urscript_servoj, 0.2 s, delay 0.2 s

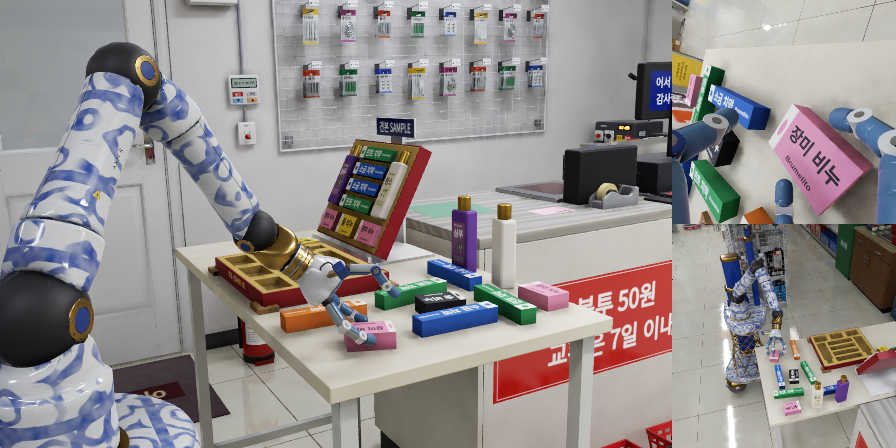R joints -52 34 -21 116 -87 30 -43, 580 163 52, 72 -28 -63, -59 24 -77, 87, tips 0 -52 147, 45 26 147, -44 26 146. Torso joints 439. Base. Camera 50 -766 436, 44 88 -20, 89 -45 -3
servoj([-0.9092, 0.5866, -0.3680, 2.0244, -1.5117, 0.5269, -0.7529])
rq_move(98)
set_thumb([0.000, -0.052, 0.147])
set_index([0.045, 0.026, 0.147])
set_middle([-0.044, 0.026, 0.146])
set_torso([0.439])
set_base([0.000, 0.000, 0.0000])

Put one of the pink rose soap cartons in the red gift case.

servoj([-0.9078, 0.6043, -0.3697, 2.0216, -1.5328, 0.5206, -0.7241])
rq_move(97)
set_index([0.044, 0.026, 0.147])
set_middle([-0.045, 0.026, 0.146])
